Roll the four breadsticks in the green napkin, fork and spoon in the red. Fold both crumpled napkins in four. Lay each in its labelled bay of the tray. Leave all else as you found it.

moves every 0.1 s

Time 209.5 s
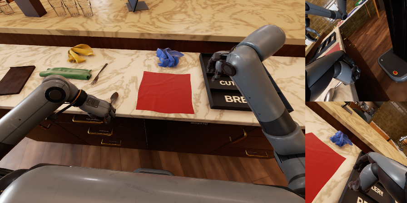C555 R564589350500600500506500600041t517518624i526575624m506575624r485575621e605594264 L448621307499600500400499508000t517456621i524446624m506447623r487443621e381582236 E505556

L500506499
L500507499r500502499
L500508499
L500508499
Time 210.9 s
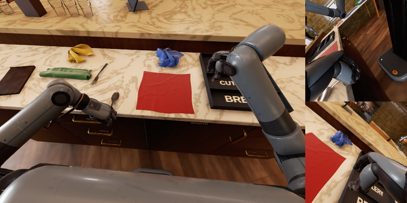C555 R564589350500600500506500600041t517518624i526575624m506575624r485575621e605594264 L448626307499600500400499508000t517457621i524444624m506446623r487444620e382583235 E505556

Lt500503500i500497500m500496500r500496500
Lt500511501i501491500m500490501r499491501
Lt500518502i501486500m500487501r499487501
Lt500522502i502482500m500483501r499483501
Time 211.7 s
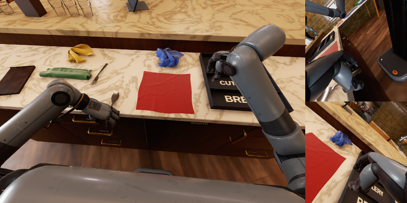C555 R564589350500600500506500600041t517518624i526575624m506575624r485575621e605594264 L448626307499600500400499508045t517484623i526422624m506422625r485422621e382583235 E505556

hold
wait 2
L500500500500500498500
L499499500500499495500
L498499500499498491500
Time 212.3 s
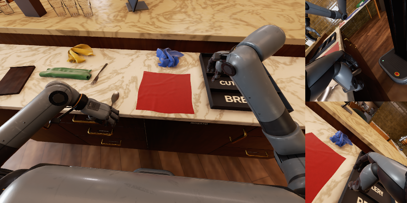C555 R564589350500600500506500600041t517518624i526575624m506575624r485575621e605594264 L448626307503600500400503507045t517484623i526422624m506422625r485422621e382584234 E505556

L498499500499498488500
L498500500499497486500
L497500501499497485500
L497499500499497485500
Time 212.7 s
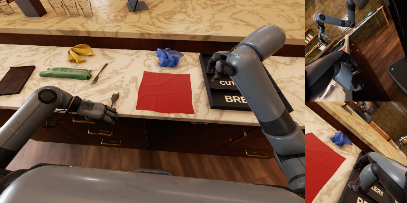C555 R564589350500600500506500600041t517518624i526575624m506575624r485575621e605594264 L448625307526597500403526503045t517484623i526422624m506422625r485422621e386588228 E505556

L498499501499498485500
L498500501499498485500
L498500501500498485500
L498501501500498485500
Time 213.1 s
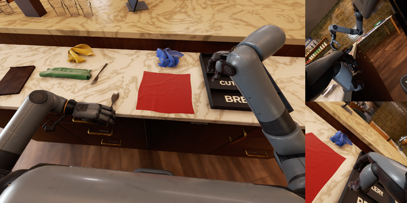C555 R564589350500600500506500600041t517518624i526575624m506575624r485575621e605594264 L448625308547588501412547499045t517484623i526422624m506422625r485422621e390593224 E505556

L498501501499498485500
L498501501499498485500
L498501501500499485500
L498501502501499485500
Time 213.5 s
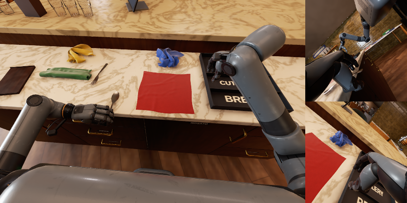C555 R564589350500600500506500600041t517518624i526575624m506575624r485575621e605594264 L448625308566575502425566497045t517484623i526422624m506422625r485422621e396598223 E505556

L498501502500498485500
L499501502500498486500
L499501501500499487500
L499501501501500490500
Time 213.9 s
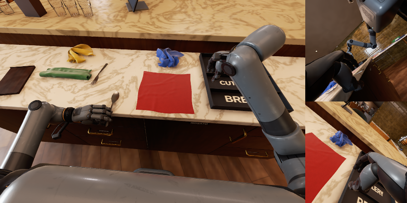C555 R564589350500600500506500600041t517518624i526575624m506575624r485575621e605594264 L447625309580560504440580496045t517484623i526422624m506422625r485422621e401603223 E505556

L499501501501500493500
hold
hold
Lt500497500i500502500m500503500r500502500
L500499500t500494500i500505500m500505500r500505500
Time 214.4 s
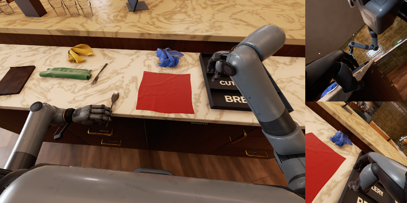C555 R564589350500600500506500600041t517518624i526575624m506575624r485575621e605594264 L447625309582557505443582497044t517484623i526422624m506423625r485422621e402604224 E505556

Lm500505500
Lt500496500i500504500m500505500r500505500
Lt500497500i500504500m500505500r500505500
Lt500497500i500504500m500505500r500505500
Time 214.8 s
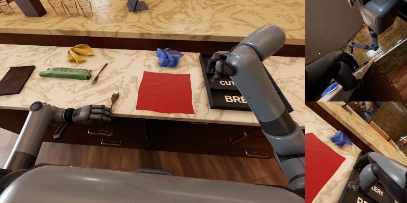C555 R564589350500600500506500600041t517518624i526575624m506575624r485575621e605594264 L447624309582557505443582497032t517478623i526428624m506430625r485428621e402604224 E505556

Lt500497500i500504500m500505500r500505500
Lt500497500i500504500m500505500r500504500
Lt500497500i500504500m500505500r500504500
Lt500496500i500504500m500505500r500504500
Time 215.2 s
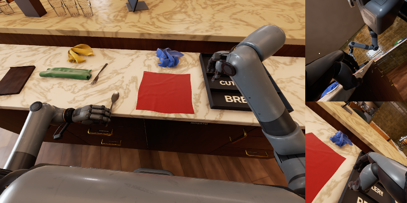C555 R564589350500600500506500600041t517518624i526575624m506575624r485575621e605594264 L447624309582557505443582497023t517474623i525433624m506436625r486434621e402604224 E505556

Lt500496500i500504500m500505500r500504500
Lt500496500i500504500m500506500r500505500
Lt500496500i500504500m500500499r500504500
Lt500496500i500504500r500505500
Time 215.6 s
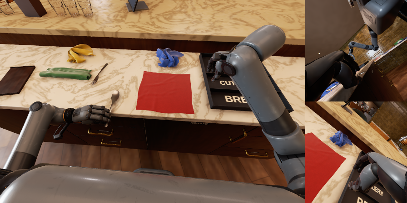C555 R564589350500600500506500600041t517518624i526575624m506575624r485575621e605594264 L447624309582557505443582497014t517470623i525438625m506440625r486439621e402604224 E505556

Lt500496500i500505500r500505500
L500498500t500496500i500505500r500500499
L501495500t500496500i500505500r500500499
L500493501t500501500
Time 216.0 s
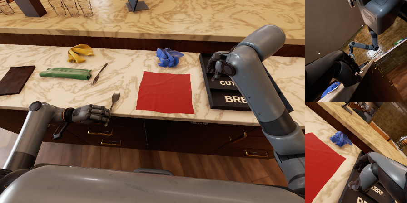C555 R564589350500600500506500600041t517518624i526575624m506575624r485575621e605594264 L447623309582557505443582497009t517466624i524443625m506438624r486440620e402604224 E505556

L500492501t500494498i500503499m500501500
L500491501t501484494i499507496m500504498r500501500
L500492501t503475490i499512494m500507497r500502499
L500495500t503480492r500503499
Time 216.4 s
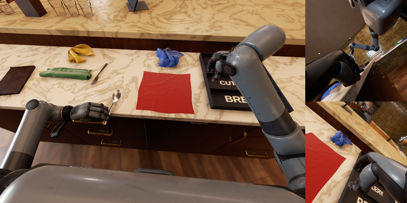C555 R564589350500600500506500600041t517518624i526575624m506575624r485575621e605594264 L447620310582557505443582497001t517461622i524445624m506441623r486440621e401604224 E505556

Li499513495r500505498
L500499500r500504499
Lt503482492i499514494
Lt503481492i499514494m500505499
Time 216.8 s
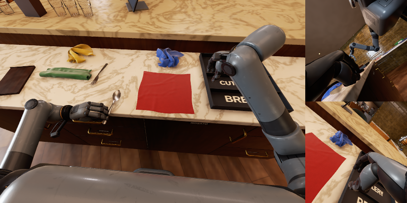C555 R564589350500600500506500600041t517518624i526575624m506575624r485575621e605594264 L447619310582557505443582497000t517460622i524445624m506442623r486441620e401604224 E505556

hold
hold
L501498501
L502494503499499500500
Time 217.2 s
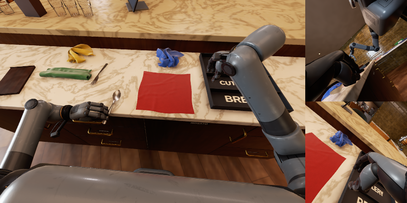C555 R564589350500600500506500600041t517518624i526575624m506575624r485575621e605594264 L447619310582557505443582497000t517460622i524445624m506442624r486441620e401604224 E505556

L503490505
L504487507e495497506
L505485510
L507485511500499500500
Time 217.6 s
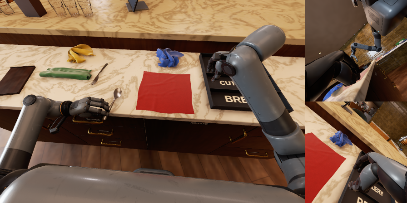C555 R564589350500600500506500600041t517518624i526575624m506575624r485575621e605594264 L449615312582557505443582496000t517460622i524445624m506442624r486443620e400603226 E505556

L509487512501496501500
L511488513500493502500
L513489513500491502500
L513491512500490503500m500505497
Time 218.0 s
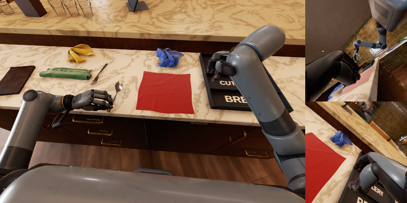C555 R564590350500600500506500600041t517518624i526575624m506575624r485575621e605594264 L454609319580559512442581491000t517460622i524445624m506442624r486443620e400603227 E505556

L512494510500491503500
L509496507500493502500
L505498504500495501500
L502499502
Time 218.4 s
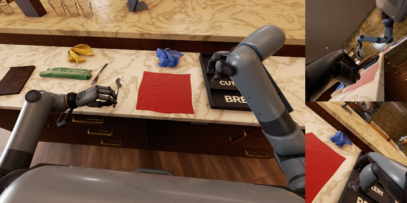C555 R564590350500600500506500600041t517518624i526575624m506575624r485575621e605594264 L457607323576562519440578484000t517460622i524445624m506442623r487443620e400603225 E505556

hold
Lt504482493
hold
Le492494500
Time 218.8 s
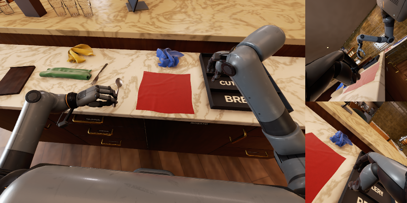C555 R564590350500600500506500600041t517518624i526575624m506575624r485575621e605594264 L457607323576562520440579484000t517460622i524445624m506442623r487443620e400603225 E505556

Le486488501
Le484486501
L502500500500499501500e487487501
L507500503500497501500e492492501
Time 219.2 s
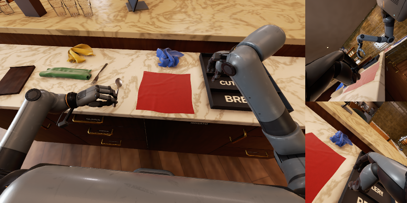C555 R564589350500600500506500600041t517518624i526575624m506575624r485575621e605594264 L458607323575562520440578483000t517460622i524445624m506442623r487443620e394598226 E505556

L513499507499495502500e497497501
L519499511498492503500e497497503
L525499514498489504500
L528499515497488505500
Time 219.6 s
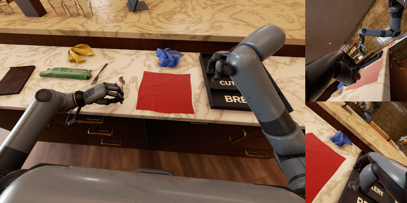C555 R564589350500600500506500600041t517518624i526575624m506575624r485575621e605594264 L465607328570566526439575474000t517460622i524445624m506442623r487443620e392596227 E505556

L529498515497487505500
L528498515498487505500
L526499514498488505500
L523498510499490504500i499515494m500506497e488485523
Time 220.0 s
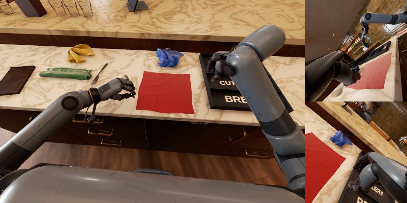C555 R564589350500600500506500600041t517518624i526575624m506575624r485575621e605594264 L477608335559573534439568459000t517460622i524445624m506442623r487443620e385588236 E505556

L520497507499491503500e509514508
L519497506499492503500
L521498508499490503500
L525500510498488505500
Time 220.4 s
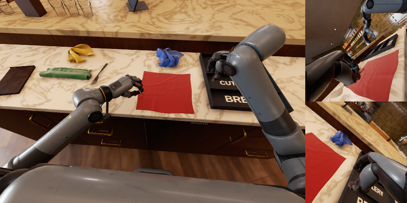C555 R564589350500600500506500600041t517518624i526575624m506575624r485575621e605594265 L485607339551577539442564450000t517460622i524445624m506443623r487443620e395601238 E505556

L527500510497486506500
L527499509497486506500
L527499507497487505500
L527500506497487506500
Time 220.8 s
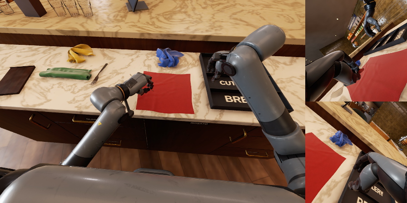C555 R564589350500600500506500600041t517518624i526575624m506575624r485575621e605594264 L495607342538582543447557438000t517460622i524445624m506443623r487443620e421617239 E505556

L526500506497487506500e546512511
L526501506497487506500e535506516
L526502506497487506500e527503520
L526502506497487506500e524501523
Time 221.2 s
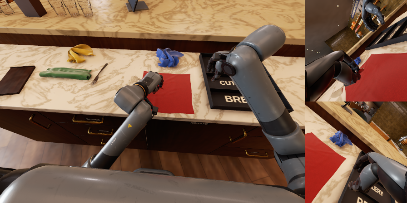C555 R564589350500600500506500600041t517518624i526575624m506575624r485575621e605594264 L507608346520587544457548424000t517460622i524445624m506443623r487443620e438620246 E505556

L525503505497488506500e522499525
L525504505497488506500e521497527
L525505504497487506500e521495529
L525505504497487505500e521493530
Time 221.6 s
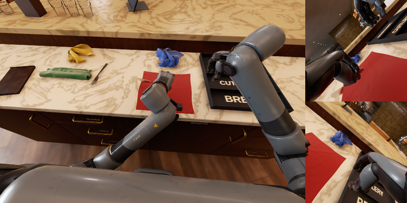C555 R564589350500600500506500600041t517518624i526575624m506575624r485575621e605594264 L518610348504591542469541414000t517460622i524445624m506443623r487443620e447619258 E505556

L525505504497488505500t503483493i499515493e522491529
L524505503497488506500e524488529
L523505501497489506500e523487527
L520505501497489505500e522486525
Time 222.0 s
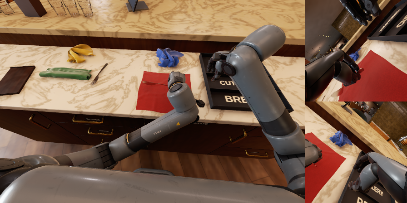C555 R564589350500600500506500600041t517518624i526575624m506575624r485575621e605594264 L527612349490592538481536409000t517460622i524445624m506443623r487443620e457614270 E505556

L516504500497491504500e518488519
L512503500498494503500e513490514
L506501500e507494507
Le502498502
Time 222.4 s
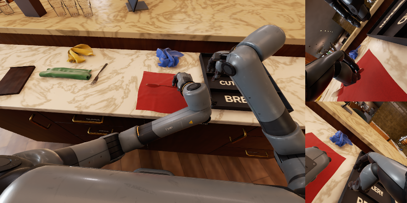C555 R564590350500600500506500600041t517518624i526575624m506575624r485575621e604594264 L533613349481592533490532406000t517460622i524445624m506443623r487443620e463610276 E505556

L499500499499500500500
hold
hold
L501501500e498499503
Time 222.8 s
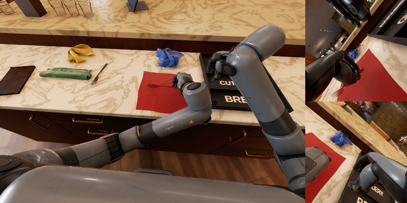C555 R564590350500600500506500600041t517518624i526575624m506575624r485575621e605594264 L533614349481593532490531405000t517460622i524445624m506443623r487443620e463610276 E505556

L500503500e495499506
L500506500e493499506
L500508500e493499505
L500509500e495500502
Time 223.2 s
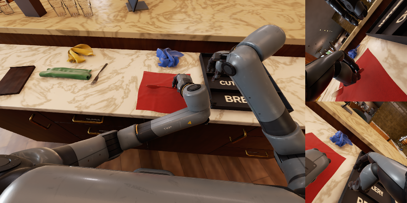C555 R564589350500600500506500600041t517518624i526575624m506575624r485575621e605594264 L533616349481593532490531405000t517460622i524445624m506443623r487443620e461610279 E505556

L500510500e496501500
L500508500
L499505500
L499503500
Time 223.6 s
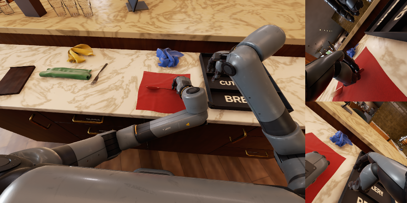C555 R564589350500600500506500600041t517518624i526575624m506575624r485575621e605594264 L533619349481593532490531405000t517460622i524445624m506443623r487444619e459610278 E505556

L500501500
hold
hold
Lt502486495i499513495
Lt501494498i500505498m500502499
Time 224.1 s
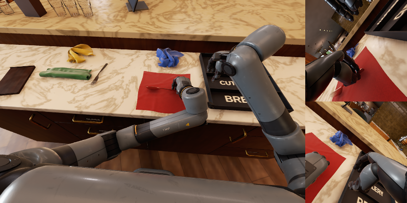C555 R564589350500600500506500600041t517518624i526575624m506575624r485575621e605594264 L533620349481593532490531405000t517461622i524445624m506443623r487444619e459610278 E505556

Lt500501500i500499500m500499500
Lr500499500
Lt500501500i500498500m500498500r500497500
Lt500502500i500498500m500498500r500496500
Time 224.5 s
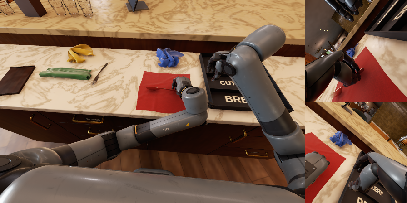C555 R564589350500600500506500600041t517518624i526575624m506575624r485575621e605594264 L533620349481593532490531405004t517463623i524443625m506441623r486443619e459610278 E505556

Lt500505500i500495500m500495500r500495500
Lt500512501i501488500m500489501r499490501
Lt500511501r499491501
Lt500508501m500495501
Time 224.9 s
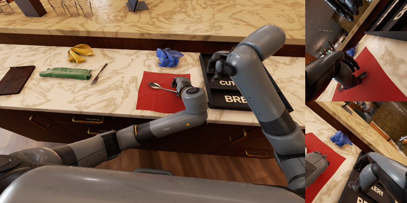C555 R564589350500600500506500600041t517518624i526575624m506575624r485575621e605594264 L533620349481593532490531405026t517474623i525432625m506431624r486432620e459610278 E505556

Lt500504500r500497501
Li500499500m500500501
hold
hold
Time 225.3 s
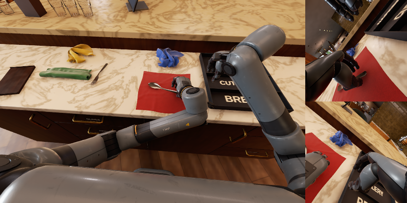C555 R564589350500600500506500600041t517518624i526575624m506575624r485575621e605594264 L533620349481593532490531405029t517476623i526430625m506430625r485430621e459610278 E505556

hold
hold
L500500501
L500500502
L500500504
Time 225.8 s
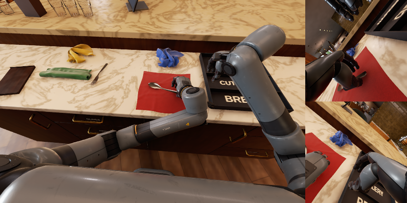C555 R564589350500600500506500600041t517518624i526575624m506575624r485575621e605594264 L533620349481593532490531405029t517476623i526430625m506430625r485430621e459610279 E505556

L500500505
L501500506
L501500507e498495509
L500500507e495494512
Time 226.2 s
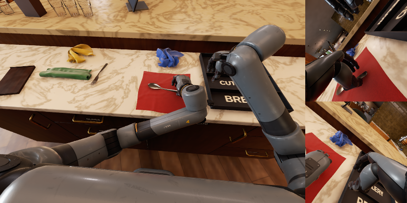C555 R564589350500600500506500600041t517518624i526575624m506575624r485575621e605594264 L533620352481593532490531405029t517476623i526430625m506430625r485430621e459609281 E505556

L500500508e496494510
L500500507e498496507
L500500506
L500500504
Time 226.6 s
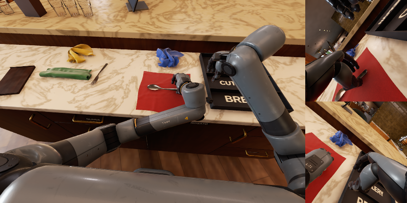C555 R564589350500600500506500600041t517518624i526575624m506575624r485575621e605594264 L533620355481593532490531405029t517476623i526430625m506430625r485430621e459607284 E505556

L500500503
L500500502
hold
Lt500501500
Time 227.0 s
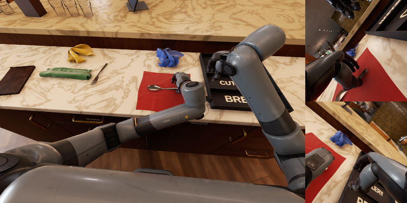C555 R564589350500600500506500600041t517518624i526575624m506575624r485575621e605594264 L533620356481593532490531405029t517476623i526430625m506430625r485430621e459607284 E505556

hold
L500498500t500501501
L500492498
L499485497
L497481496t500499500
